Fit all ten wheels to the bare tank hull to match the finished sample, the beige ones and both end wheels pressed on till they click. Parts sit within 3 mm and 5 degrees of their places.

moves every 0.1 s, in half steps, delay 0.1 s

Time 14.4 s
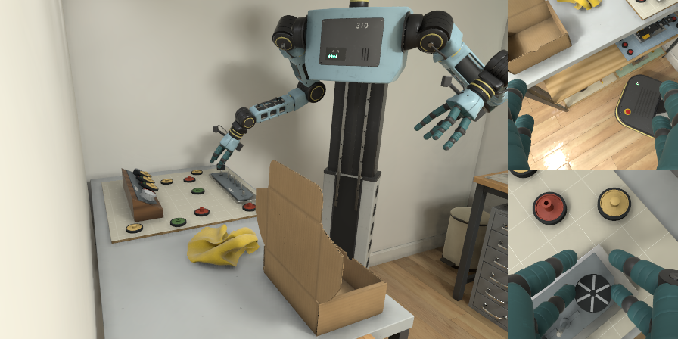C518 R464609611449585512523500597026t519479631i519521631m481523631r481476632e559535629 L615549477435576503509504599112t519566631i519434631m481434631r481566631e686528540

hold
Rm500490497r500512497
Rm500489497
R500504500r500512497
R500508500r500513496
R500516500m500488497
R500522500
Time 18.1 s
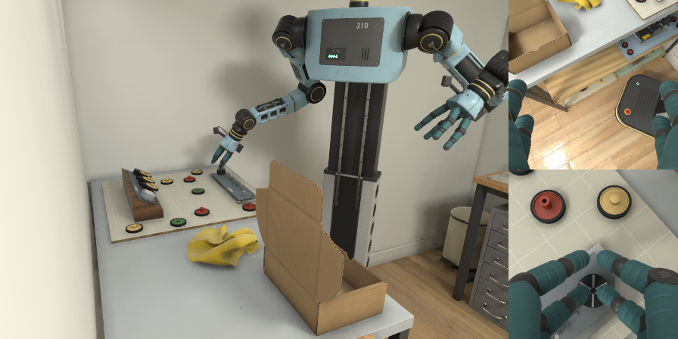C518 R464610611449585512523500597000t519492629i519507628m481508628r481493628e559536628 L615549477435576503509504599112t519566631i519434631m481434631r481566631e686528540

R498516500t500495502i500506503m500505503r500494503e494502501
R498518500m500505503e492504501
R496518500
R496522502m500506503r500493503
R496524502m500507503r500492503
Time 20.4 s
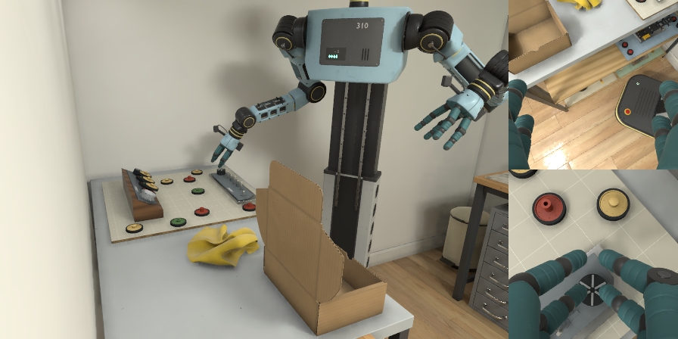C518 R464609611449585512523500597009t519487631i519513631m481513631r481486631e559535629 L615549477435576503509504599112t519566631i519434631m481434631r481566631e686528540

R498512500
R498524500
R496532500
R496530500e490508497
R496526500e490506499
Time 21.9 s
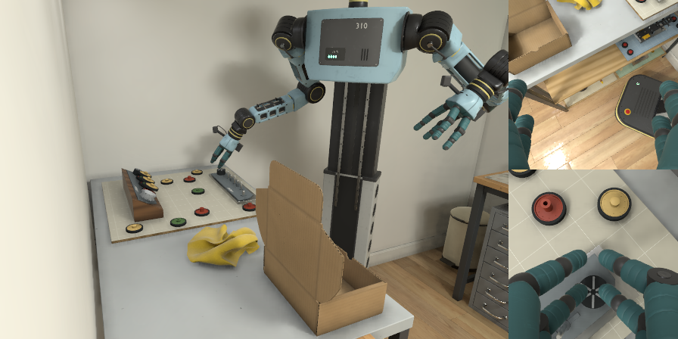C518 R464609611449585512523500597009t519487631i519513631m481513632r481487632e559535629 L615548477435576503509504599112t519566631i519434631m481434631r481566631e686528540

hold
hold
hold
R496486500
R492472499500502500500t500494500i500507500m500506500r500494500e497496508
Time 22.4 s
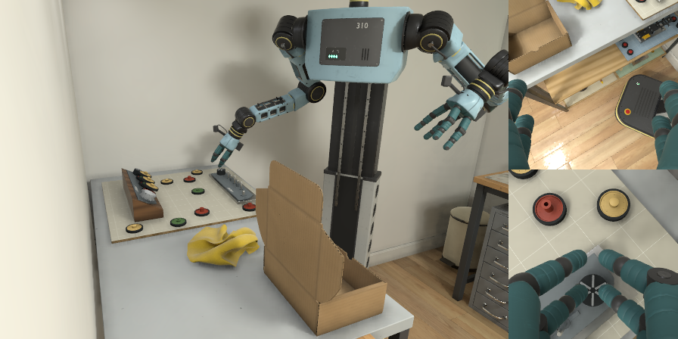C518 R464608611449585512523500597009t519487631i519513631m481513631r481487631e559535629 L615548478435576503509504599112t519566631i519434631m481434631r481566631e686528540

R468456497500508498500t500482500i500518500m500518500r500482500e476508506
R439448491500516496500t500477500i500523500m500523500r500477500e446528497
R409442488499526494500e412548483
R386438483499532494500e387556471
R376436482497534492500e368554461
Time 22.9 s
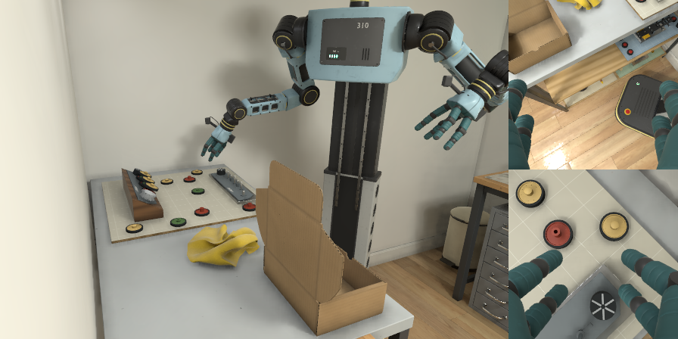C518 R452598610452586517534500594055t519464631i519535631m481535631r481465631e548541628 L616549478435576503509504599112t519566631i519434631m481434631r481566631e686528540

R372436483497536492500m500502500e356546454
R372434483495536492500e349532448
R374434482498536494500e347518443
R374434482496536494500e346502441
R374438482496536494500e346486437
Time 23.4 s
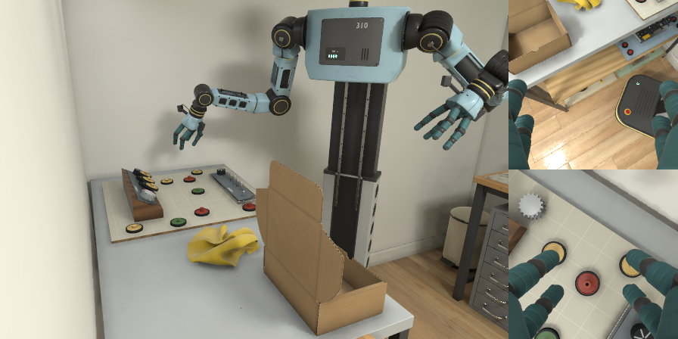C518 R426585606463589525556500583057t519463631i519537631m481537631r481463631e518547618 L615549477435576503509504599112t519566631i519434631m481434631r481566631e686528540

R372438483496536494500e348468436
R372440483496536494500e352450434
R372440483496536494500e356432434
R374442482494536497500e362414433
R382446482494534497500 L502500502
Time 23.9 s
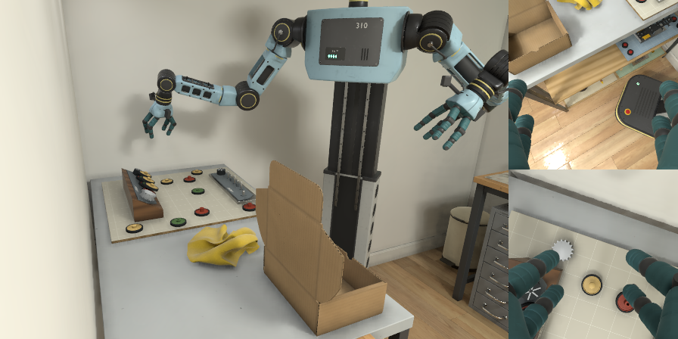C518 R400574603475592530575499566057t519463631i519537631m481537631r481463631e487537604 L615549477435576503509504600112t519566631i519434631m481434631r481566631e686528540

R394456485494530499500
R423476492496522500500
R453496496496514502500
R480504500498506502500
hold
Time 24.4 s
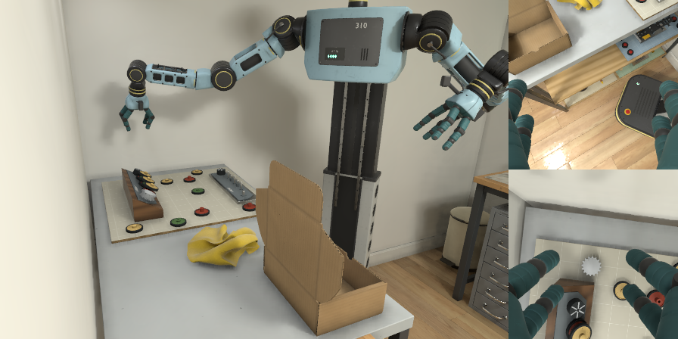C518 R385570601481593531585499553057t519463631i519537631m481537631r481463631e471520595 L615549477436576503509504599112t519566631i519434631m481434631r481566631e686528541

R498502500
hold
hold
hold
R504502502 L502502502
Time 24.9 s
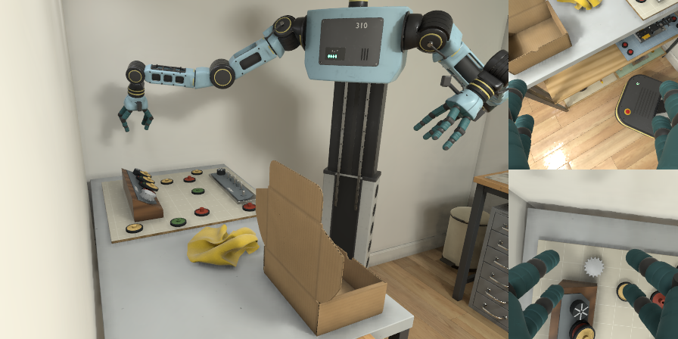C518 R384570601481593531585500553057t519463631i519537631m481537631r481463631e471519595 L615549477436576503509504600112t519566631i519434631m481434631r481566631e686528540

R504510502e500512502 L502510502e500512500
R504522502e500524500 L502524502e500524500
R502538500e498538500 L502540502e500540500
R502552500e500548498 L502554500e500550500
R502562500e500554498 L502564500e500554504
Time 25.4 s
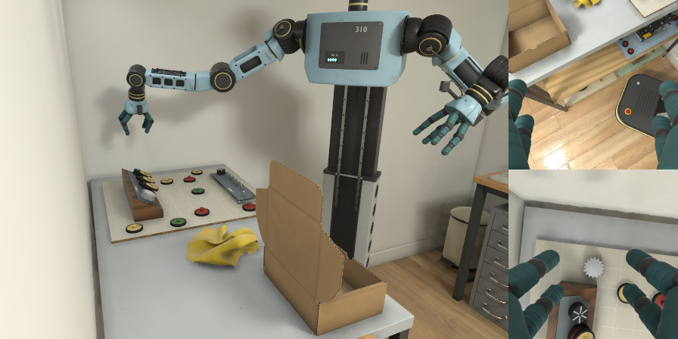C518 R385576601481593531585500553057t519463631i519537631m481537631r481463631e471524595 L615554477436576503509504600112t519566631i519434631m481434631r481566631e686533541

R502562502e500554498 L502564502e498556504
R502556502e500554500 L504558502e500554502
R502552502e500554500 L504554502e500554500
R502552502e500554500 L504552502e500554500
R502550502e500554500 L502552502e500554498
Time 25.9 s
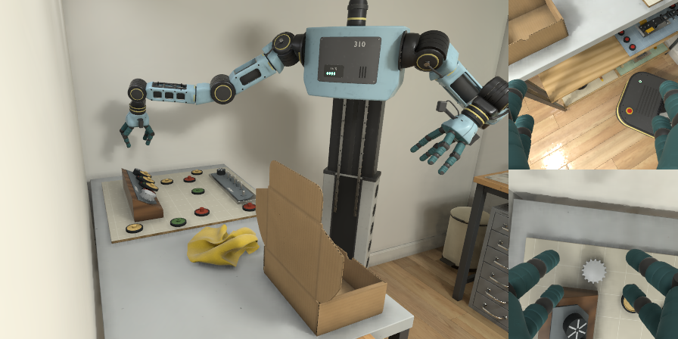C518 R385588601481593531585500553057t519463631i519537631m481537631r481463631e471535595 L615566477436576503509504600112t519566631i519434631m481434631r481566631e685544541

R502552500e500554500 L502552502e500554500
R502552500e500554500 L502554502e500554500
R502554502e500554500 L502554502e500554500
R502552502e500554500 L502554502e500554500
R502550502e500554500 L502552502e500554498
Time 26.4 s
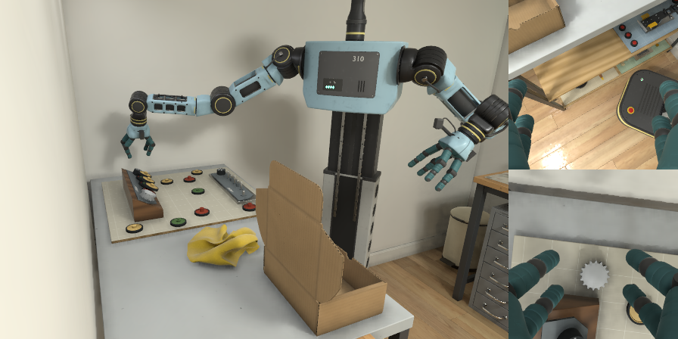C518 R385599601481593531585500553057t519463631i519537631m481537631r481463631e471546595 L615577478436576503509504600112t519566631i519434631m481434631r481566631e685555541

R502550502e500554500 L502554500e500554498
R502550500e500554500 L502552500e500554498
R502550502e500554500 L502552500e500554498
R502548502e500554500 L502550502e500554500
R502542502e500554502 L502542502e502554498
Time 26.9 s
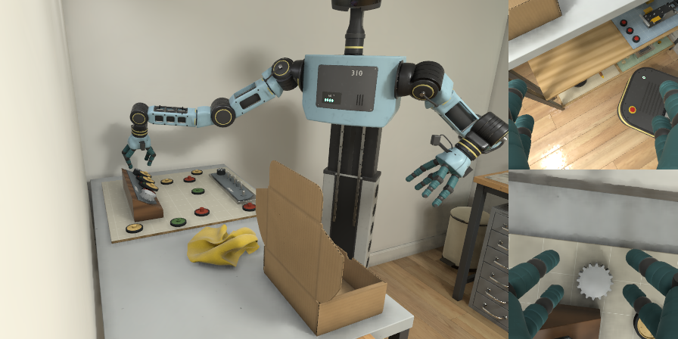C518 R385609601481593531585500553057t519463631i519537631m481537631r481463631e471557595 L615588477436576503509504599112t519566631i519434631m481434631r481566631e685566541

R502530500e500544500 L502532502e502542496
hold
hold
hold
hold
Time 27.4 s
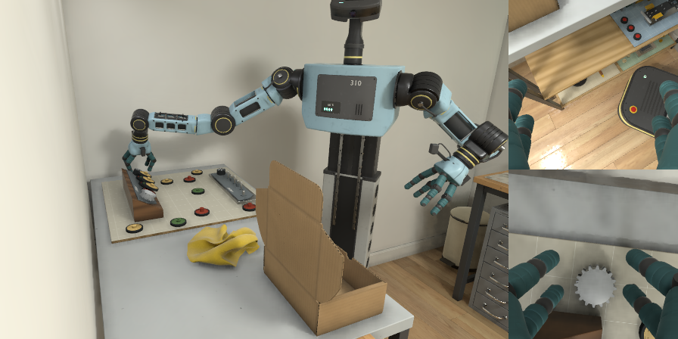C518 R385613601480593531585500553057t519463631i519537631m481537631r481463631e471563595 L615592477436576503509504599112t519566631i519434631m481434631r481566631e686571540

R504506502500494500500
R506514501500490500500
R506522501500486500500
R506528501500488500500
R506530499500490500500
R504530500
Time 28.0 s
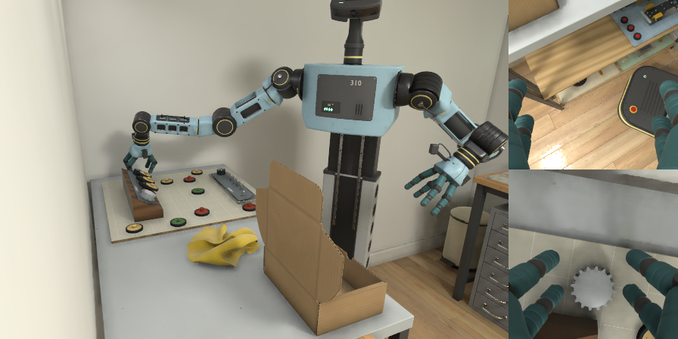C518 R385617601479593530581500559057t519463631i519537631m481537631r481463631e473565596 L615592477436576503509504600112t519566631i519434631m481434631r481566631e686571540

hold
R502510502
hold
Rt500506500i500494500m500494500r500506500
Rt500512500i500488500m500488500r500512500
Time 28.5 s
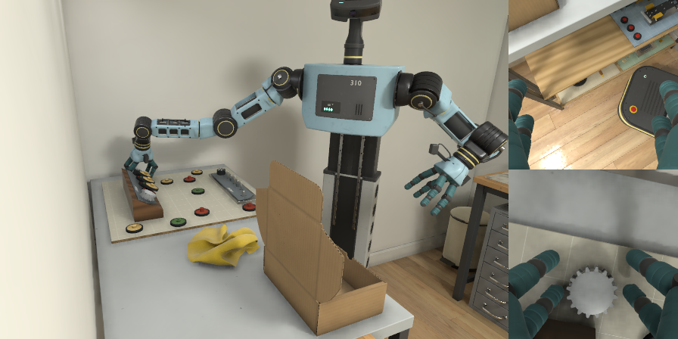C518 R385620601478593529580500560057t519463631i519536631m481536631r481463631e473566596 L615592477436576503509504599112t519566631i519434631m481434631r481566631e686571540

Rt500512500m500488500r500512500
Rt500503500i500494499m500494499r500506499
Rt500503499i500492498m500490498r500510498
Rt500506498i500488496m500484496r500516496
Ri500489497m500483496r500517496
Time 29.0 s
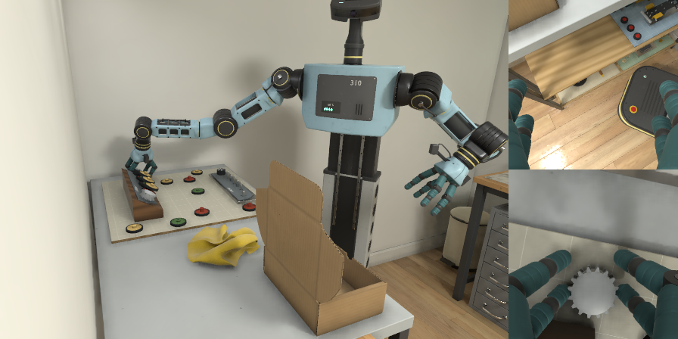C518 R385620601478593529580500560032t519474630i519523630m481530631r481470631e473566596 L615592477436576503509504600112t519566631i519434631m481434631r481566631e686571540

Rr500516496
Rm500484496
hold
R502496502
R502488502
R502476502
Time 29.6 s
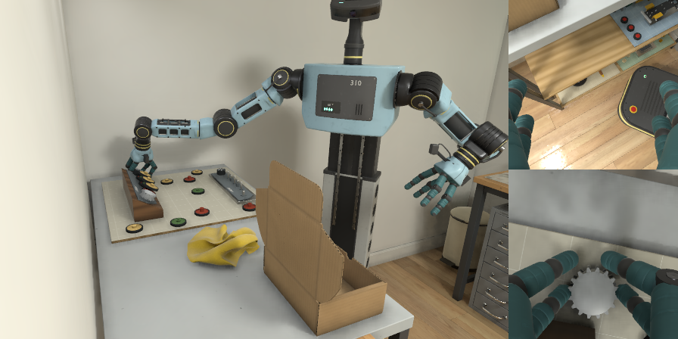C518 R385620601478593529580500560018t519480629i519514628m481529631r481471631e473566596 L615592477436576503509504600112t519566631i519434631m481434631r481566631e686571540

R502462500
R502452500
R502460500
hold
hold
